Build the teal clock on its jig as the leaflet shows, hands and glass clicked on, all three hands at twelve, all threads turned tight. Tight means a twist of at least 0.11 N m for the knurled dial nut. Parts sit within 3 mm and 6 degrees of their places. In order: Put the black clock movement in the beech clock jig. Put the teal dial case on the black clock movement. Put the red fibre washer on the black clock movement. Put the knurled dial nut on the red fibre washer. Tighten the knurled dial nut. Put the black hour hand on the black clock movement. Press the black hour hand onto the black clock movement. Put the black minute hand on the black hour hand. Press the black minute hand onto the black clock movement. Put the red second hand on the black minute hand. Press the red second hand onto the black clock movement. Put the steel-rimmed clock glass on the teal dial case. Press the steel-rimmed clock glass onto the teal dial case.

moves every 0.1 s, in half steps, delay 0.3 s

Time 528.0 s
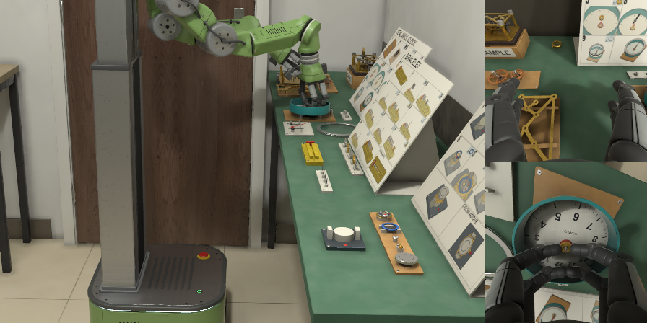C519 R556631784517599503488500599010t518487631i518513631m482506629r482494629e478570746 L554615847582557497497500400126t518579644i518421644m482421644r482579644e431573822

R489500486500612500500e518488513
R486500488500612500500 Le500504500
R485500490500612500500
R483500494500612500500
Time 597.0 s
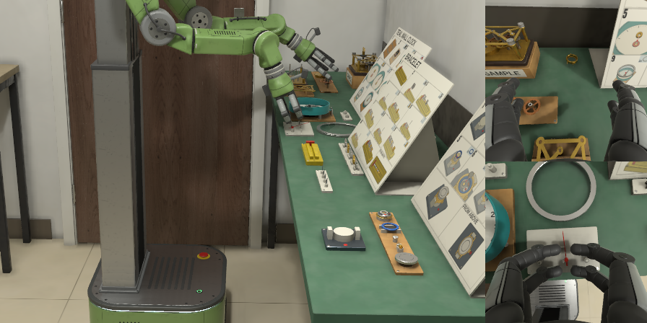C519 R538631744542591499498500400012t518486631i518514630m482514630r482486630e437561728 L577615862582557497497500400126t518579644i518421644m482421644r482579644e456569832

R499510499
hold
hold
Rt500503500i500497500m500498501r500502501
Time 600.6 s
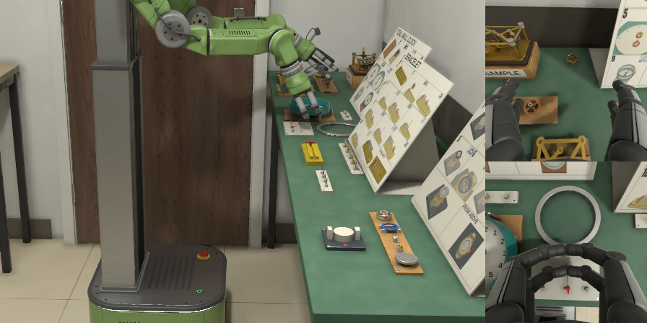C519 R555629745545589504507500400000t518493631i518506630m482507630r482494630e451563731 L577615862582557497497500400126t518579644i518421644m482421644r482579644e456569832

R484508498
R487504498
R490504498t500501499
R492502500i500498498m500499499r500501499
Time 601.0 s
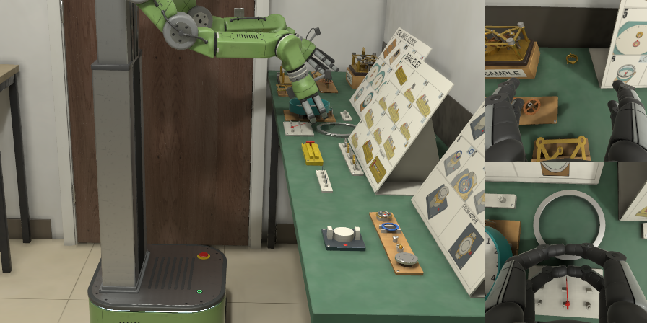C519 R555632745545589504508500400000t518493631i518506631m482507630r482494630e451564731 L577615862582557497497500400126t518579644i518421644m482421644r482579644e456569832

R492502500
R489502500r500500499
R487502498m500500499
R487502498
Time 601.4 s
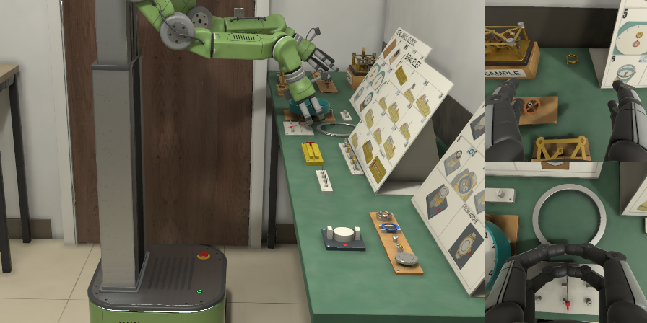C519 R554633745545589504508500400000t518493630i518506630m482506630r482495630e450564730 L577615862582557497497500400126t518579644i518421644m482421644r482579644e456569832

R490502498
R493500496
R497500494m500501500r500499500
R499498493
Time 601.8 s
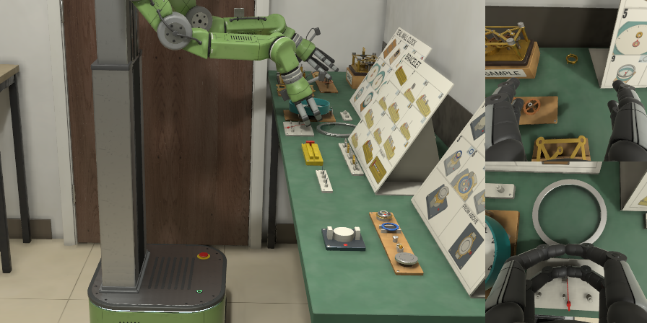C519 R551633745545589504508500400000t518493630i518506630m482506629r482495629e448564730 L577615862582557497497500400126t518579644i518421644m482421644r482579644e456569832

R499498493
R503496494
R507494499
R506494500
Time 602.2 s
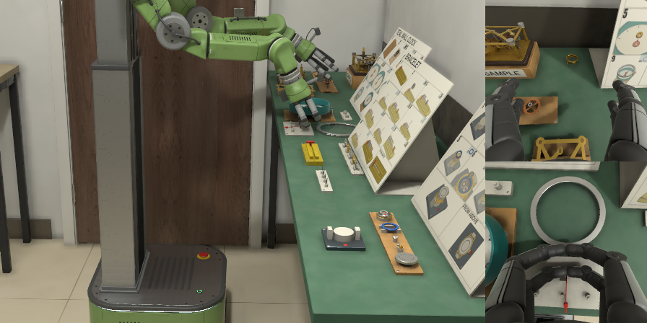C519 R551633744545589504508500400000t518493630i518506630m482507629r482494629e448564730 L577615862582557497497500400126t518579644i518421644m482421644r482579644e456569832

Rm500499500r500501499
hold
hold
Rr500501500
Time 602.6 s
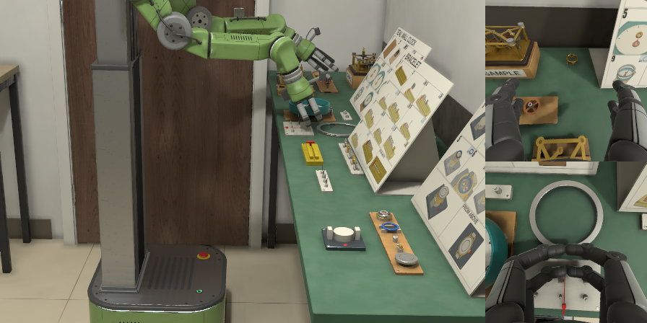C519 R552633744545589504508500400000t518493630i518506630m482508629r482493629e449564730 L577615862582557497497500400126t518579644i518421644m482421644r482579644e456569832

Rm500498499
Rr500502500
hold
R499494499
R496474498r500502499
R489454500500500506500
R469450499500502517500t500500499i500500499m500499500r500500499
R451460498498502527500t500497500i500503500m500502501r500497500
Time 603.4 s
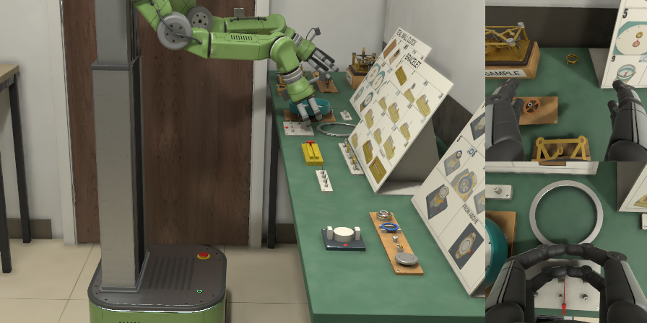C519 R552632743545589504508500400000t518493630i518506630m482507629r482494630e448563730 L577615862582557497497500400126t518579644i518421644m482421644r482579644e456569832

R441476499498502532500t500494501i500507501m500505501r500494501
R439492500498504535500t500496501i500506501m500504501r500495501
R438506499499504537500t500495501i500507501m500506501r500494501
R438514499498504535500t500497500i500504500m500504500
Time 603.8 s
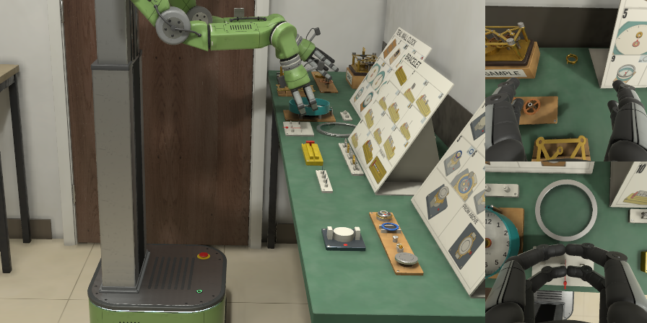C519 R545623743533594503507501400000t518491630i518507630m482508630r482492630e448559730 L577615862582557497497500400126t518579644i518421644m482421644r482579644e456569832

R446524499497502531500
R458532499498502524500m500501500
R475534499500502514500i500499500
R489532500501500507500t500501500i500499500
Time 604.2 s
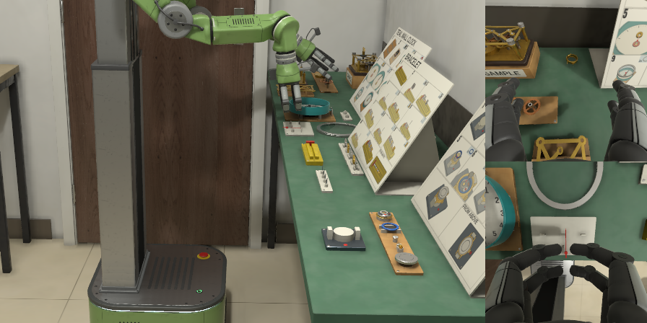C519 R532625743509600501503501400012t518486631i518514631m482514631r482486631e450556730 L577615862582557497497500400126t518579644i518421644m482421644r482579644e456569832

R497520500t500501500
R499506499500500500500
hold
R497498500
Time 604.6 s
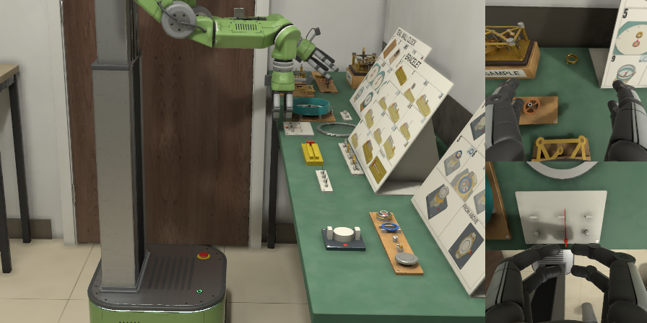C519 R527632743500600501503501400012t518486631i518514631m482514631r482486631e452557731 L577615862582557497497500400126t518579644i518421644m482421644r482579644e456569832

hold
hold
hold
R499514501
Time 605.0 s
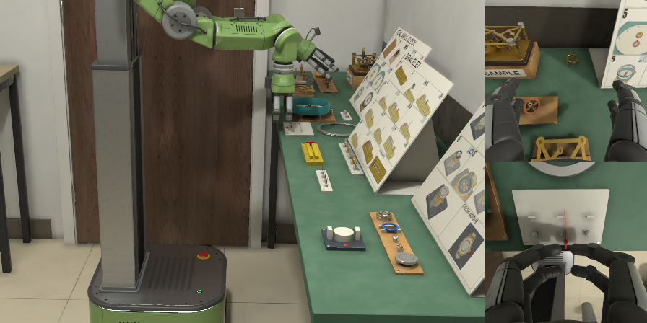C519 R527632743500600501503501400012t518486631i518514631m482514631r482486631e452557731 L577615862582557497497500400126t518579644i518421644m482421644r482579644e456569832

R497526500
R497526500
R499518499
R497512500
hold
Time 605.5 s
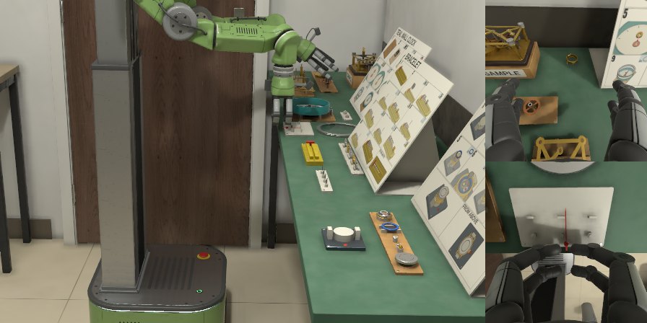C519 R527636743500600501503501400012t518486631i518514631m482514631r482486631e453558731 L577615862582557497497500400126t518579644i518421644m482421644r482579644e456569832

hold
Rt500503500i500497500m500497500r500503500
Rt500505500i500495500m500495500r500505500
Ri500495500m500495500r500505500
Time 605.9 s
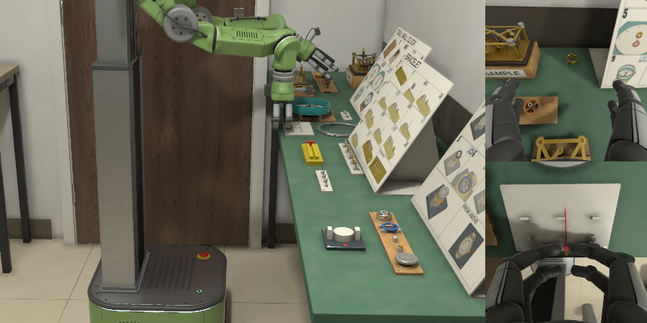C519 R527638743500600501503501400012t518486631i518514631m482514631r482486631e453559731 L577615862582557497497500400126t518579644i518421644m482421644r482579644e456569832

Rt500504500i500495500m500495500r500505500
Rt500499500i500499500m500495500r500505500
Rm500495500r500505500
Rt500501498i500497498m500498498r500502498
Rt500504498i500494497m500496497r500504497
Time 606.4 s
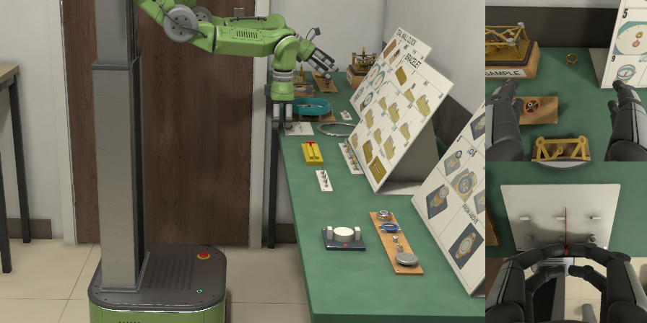C519 R527637743500600501503501400003t518491631i518510631m482509631r482491631e453559731 L577615862582557497497500400126t518579644i518421644m482421644r482579644e456569832

hold
hold
hold
hold
R499474499t500502499i500496499m500498499r500502499
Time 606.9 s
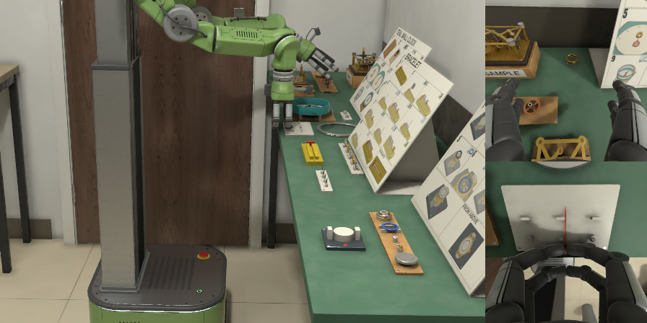C519 R527637743500600501503501400001t518491630i518508630m482506630r482494630e453559731 L577615862582557497497500400126t518579644i518421644m482421644r482579644e456569832

R501448504i500497499m500499499
R512436524
R522440549
R534458570499498501500i500497498m500498499
R541480583
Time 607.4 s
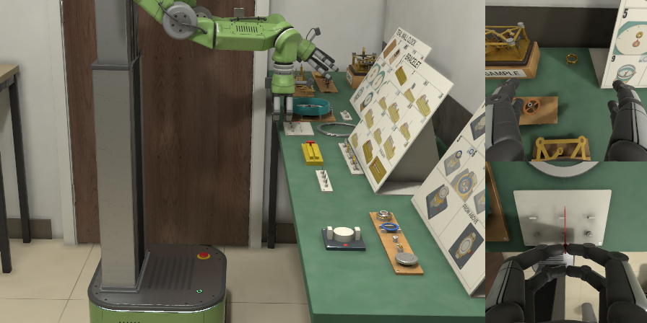C519 R528629745500600501503501400001t518491630i518508631m482507630r482494630e453556731 L577615862582557497497500400126t518579644i518421644m482421644r482579644e456569832

R543494589
R543498589i500496498m500497499
R538498583t500503498i500495497m500496498r500504498
R534498576t500504498
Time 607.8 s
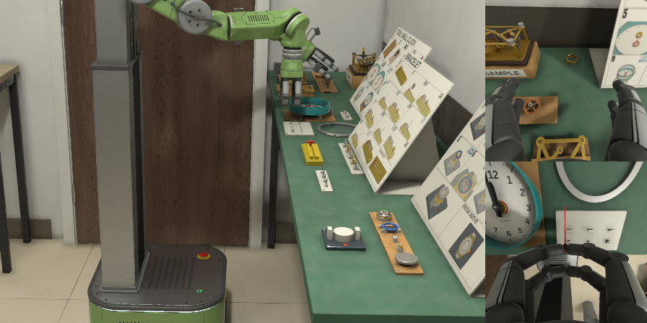C519 R536623762499600499504499400001t518491630i518508631m482507630r482494630e465553736 L577615862582557497497500400126t518579644i518421644m482421644r482579644e456569832

R528500561m500496498
R524504551i500494497
R516512534
R508516517
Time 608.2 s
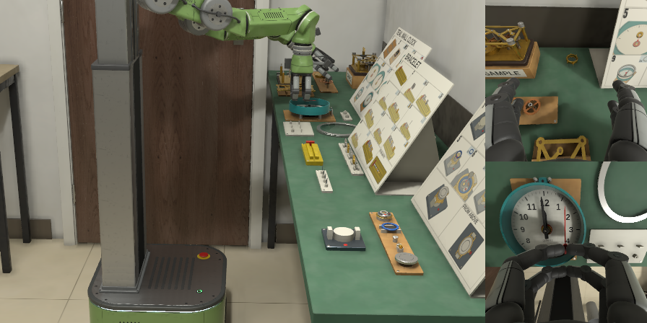C519 R544624778499600499504499400001t518491630i518508631m482506630r482494630e476552744 L577615863582557497497500400126t518579644i518421644m482421644r482579644e456569832

R501512504
hold
hold
hold
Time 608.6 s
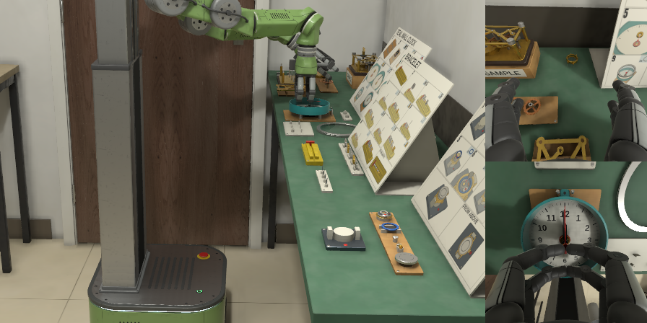C519 R547626783499600500504500400001t518491630i518508631m482506630r482494630e480552747 L577615863582557497497500400126t518579644i518421644m482421644r482579644e456569832

hold
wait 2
R497502500
R497506500501502499500
R496508498
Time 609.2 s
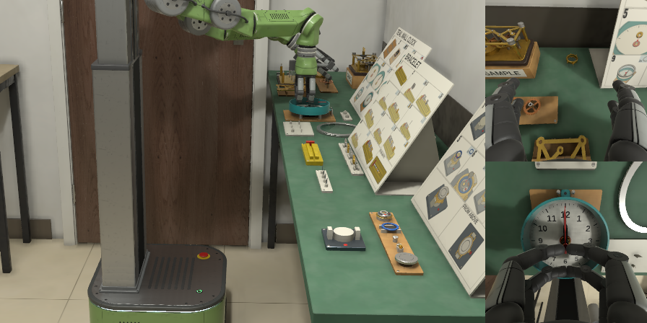C519 R547626783500600500504500400001t518491630i518508631m482506630r482494630e480552747 L577615863582557497497500400126t518579644i518421644m482421644r482579644e456569832

R496508498
R499506499
hold
hold
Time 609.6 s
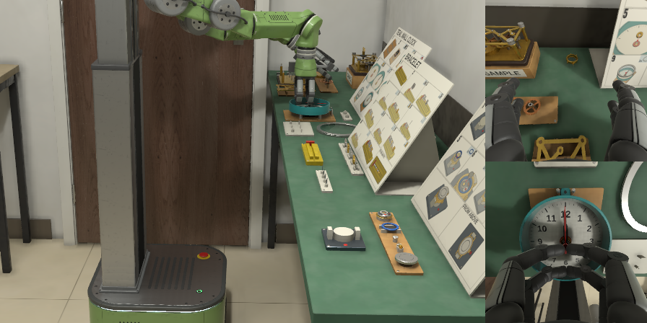C519 R547628783500600500503500400001t518491630i518508631m482506630r482494630e479553747 L577615863582557497497500400126t518579644i518421644m482421644r482579644e456569832

Rt500502499i500495498m500497499r500503499
Rt500501499i500498499m500499499r500501499
Rt500499500i500501500m500501500r500499500
Rt500498500
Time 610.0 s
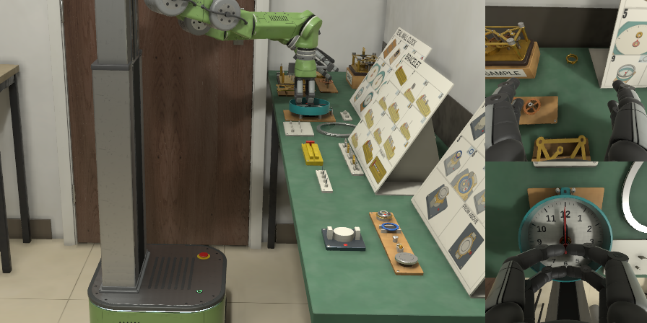C519 R547628783500600500503500400001t518491630i518508631m482506630r482494630e480553747 L577615862582557497497500400126t518579644i518421644m482421644r482579644e456569832

Rt500497500i500503500m500502500r500498500
Rt500497500i500503500m500503500r500497500
Rt500496500i500505500m500504500r500496500
Rt500498500m500505500r500495500
hold
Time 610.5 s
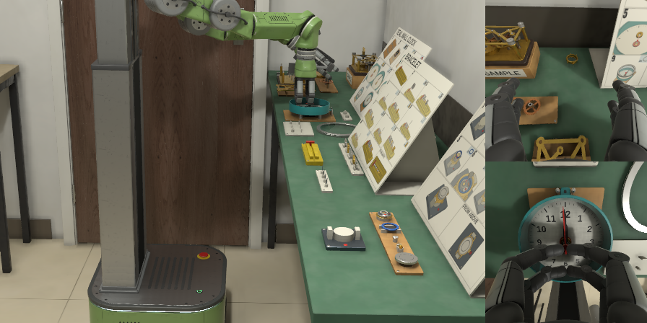C519 R547629783500600500503500400005t518489630i518510630m482508630r482492630e480553747 L577615863582557497497500400126t518579644i518421644m482421644r482579644e456569832

Rr500497500
hold
R507500499
R516500499500502500500
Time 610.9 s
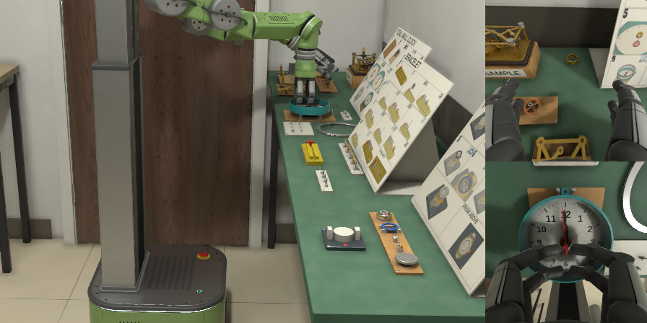C519 R547629783500600500503500400012t518486630i518514630m482513630r482487630e480553747 L577615863582557497497500400126t518579644i518421644m482421644r482579644e456569832

R521500499
R523500500500502500500
R520500500
R518498499499502499500
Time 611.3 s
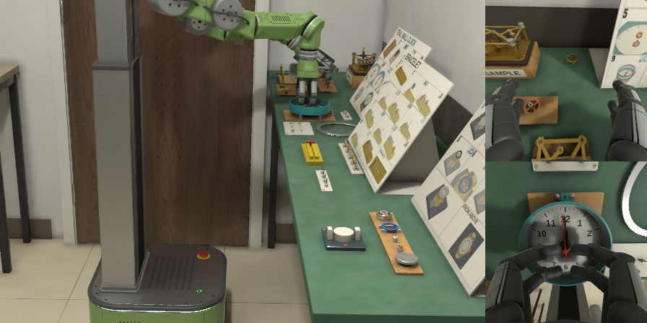C519 R550629783500600500502500400012t518486630i518514630m482513630r482486630e482552748 L577615863582557497497500400126t518579644i518421644m482421644r482579644e456569832

R510500499
hold
R499498499500500500500
Rt500503500i500497500m500498500r500502500
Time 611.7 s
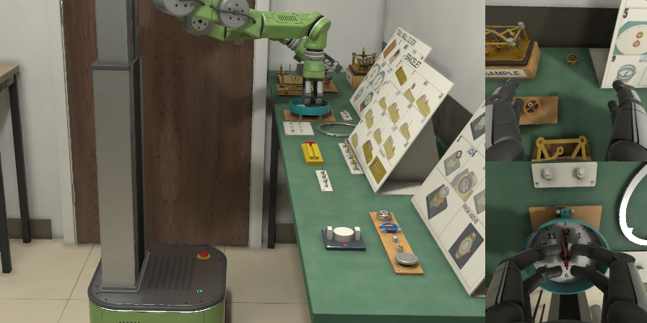C519 R554629783500600499501499400012t518486630i518514630m482513630r482486630e486551749 L577615863582557497497500400126t518579644i518421644m482421644r482579644e456569832

Rt500505500i500495500m500496500r500504500
Rt500505500
Rt500504500i500495500m500496500r500504500
Rt500503500i500495500m500496500r500504500
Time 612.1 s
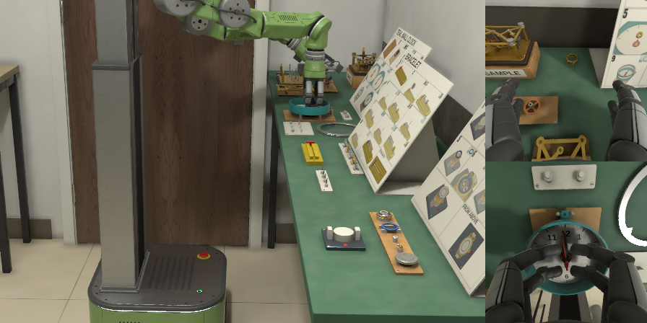C519 R554629783500600499501499400005t518490630i518511631m482511630r482488630e486551749 L577615863582557497497500400126t518579644i518421644m482421644r482579644e456569832

Rt500503500i500495500m500496500r500504500
Rt500504500i500496500m500496500r500504500
Rt500500499i500499499m500499500r500501500
Rt500501498i500496497m500496497r500504497
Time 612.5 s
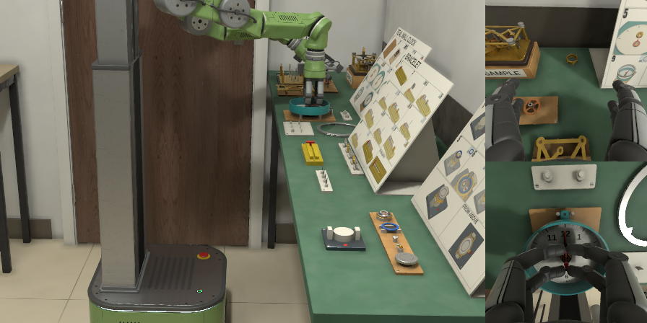C519 R554629783500600499501499400000t518493631i518507631m482508630r482492630e486551749 L577615863582557497497500400126t518579644i518421644m482421644r482579644e456569832

hold
Rt500503499i500495498m500494497r500505497
Ri500496498m500495498
hold
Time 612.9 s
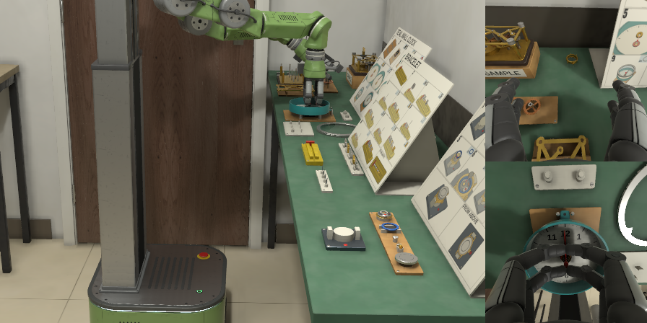C519 R554629783500600499501499400000t518494630i518505630m482507630r482493630e486551749 L577615863582557497497500400126t518579644i518421644m482421644r482579644e456569832

hold
R497504500
R497508500
R497510500
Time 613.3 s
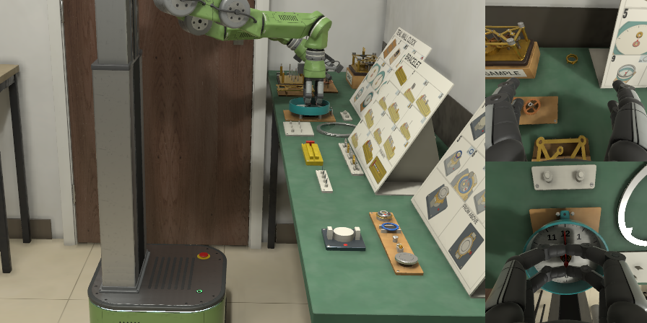C519 R554629783500600499501499400000t518494630i518505630m482506630r482493630e486551749 L577615863582557497497500400126t518579644i518421644m482421644r482579644e456569832

R497514500
R497518500
R496520498
hold
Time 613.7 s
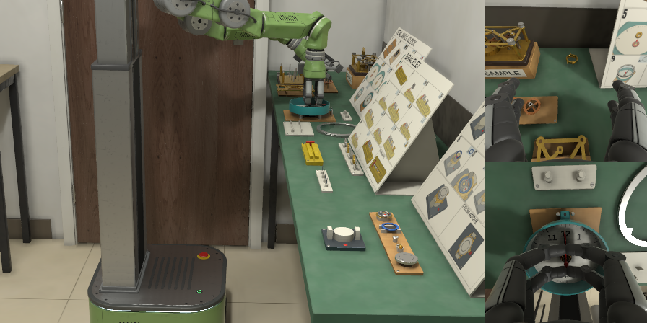C519 R554629783500600500501500400000t518494630i518505630m482507629r482494629e487551749 L576615862582557497497500400126t518579644i518421644m482421644r482579644e456569832

R496516498
R496508498
R496500498t500501499i500496498m500496499r500503499
R497500500t500501500i500499500m500499500r500501500
R497500500t500499500i500501500m500501499r500500499
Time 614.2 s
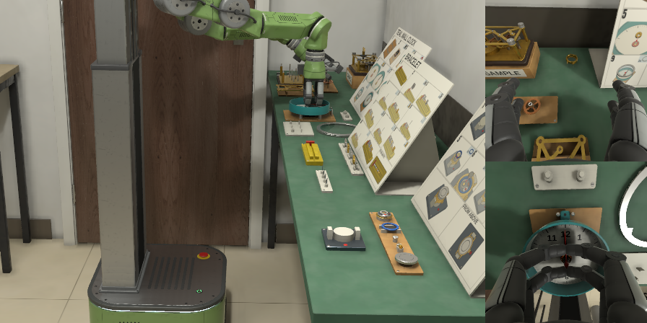C519 R554629783500600500501500400000t518494630i518506630m482507629r482494629e487551749 L576615862582557497497500400126t518579644i518421644m482421644r482579644e456569832

Ri500502500m500502499r500499499
Rt500497500i500503500m500502500r500497500
Rt500497500i500503500m500503500r500496500
Rt500494500i500507500m500505500r500495500
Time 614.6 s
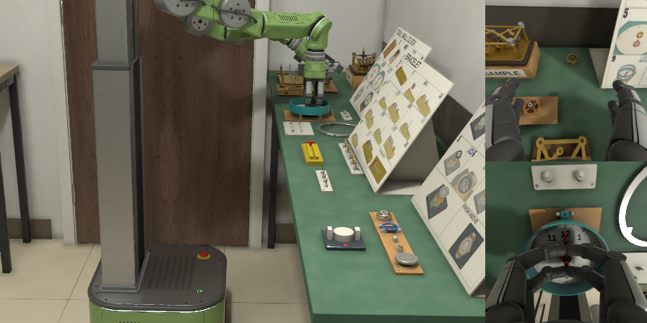C519 R554629783500600499501499400000t518494630i518506630m482507629r482494629e487551749 L577615862582557497497500400126t518579644i518421644m482421644r482579644e456569832

Rm500504501r500496501
Rt500496501i500505501r500496502
Rt500498501m500502502
hold
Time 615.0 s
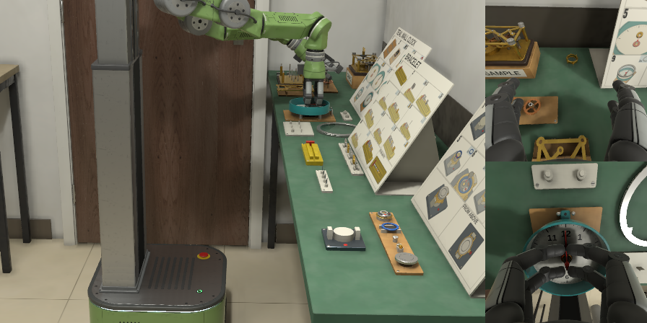C519 R554630784500600499501499400005t518489630i518510630m482511629r482489629e486551749 L577615863582557497497500400126t518579644i518421644m482421644r482579644e456569832

Rt500499500
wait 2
R499478499e499502499 Le501498501
R499458499
R499450499
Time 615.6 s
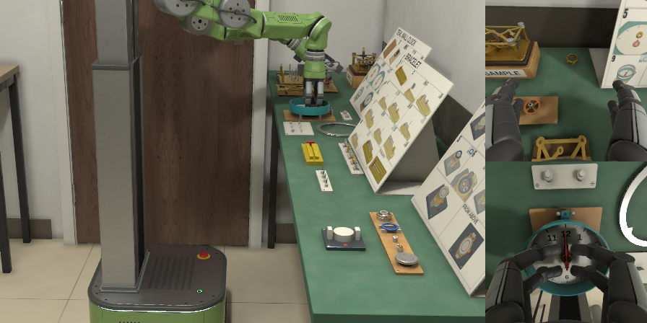C519 R554629784500600499501499400012t518486630i518514631m482513631r482486631e486551749 L577615863582557497497500400126t518579644i518421644m482421644r482579644e456569832

R497456497
R497474497
R499490499
hold
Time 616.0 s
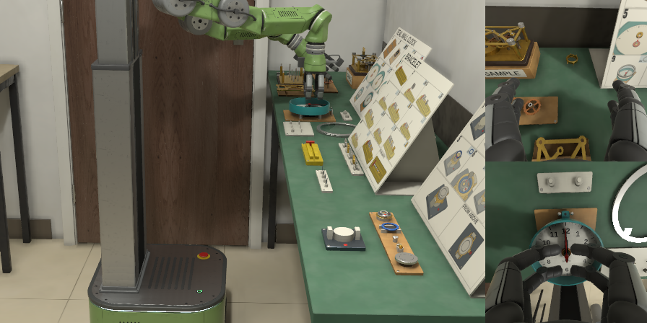C519 R554622784500600500501500400012t518486630i518514631m482513631r482486631e485549749 L577615863582557497497500400126t518579644i518421644m482421644r482579644e456569832

hold
Rm500501500r500499500
Rt500489507i500511507m500511507r500489507
Rt500460514i500540515m500540515r500460515
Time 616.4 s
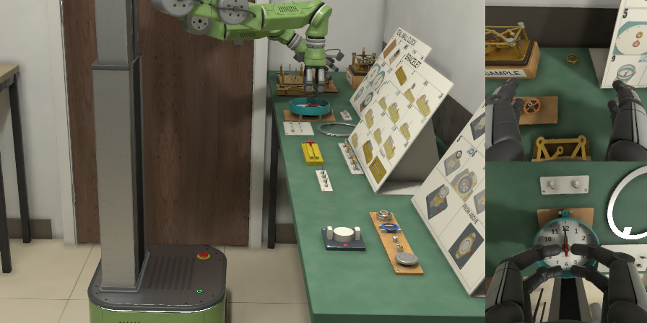C519 R554620783500600499501499400012t518486630i518514631m482513631r482486631e485549749 L577615863582557497497500400126t518579644i518421644m482421644r482579644e456569832

Rt500430505i500571507m500571507r500429507
Rt500427491i500575492m500575492r500425492
Rt500451484
Ri500527485m500527485r500473485
